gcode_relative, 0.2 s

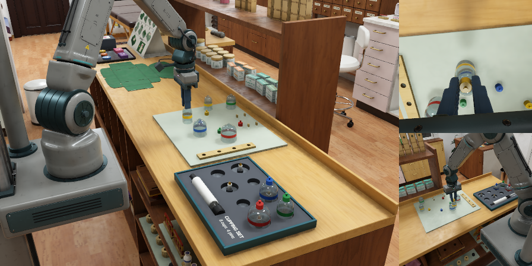R 461 232 138, 1 1 -100, 0 100 1, 17. Base. Camera 34 -975 649, 33 84 -44, 93 -38 -2

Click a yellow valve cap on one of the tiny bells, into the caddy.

G91 G1 X-1.5 Y-49.6 Z0.0 A0.0 B0.0 C0.0 S0.0
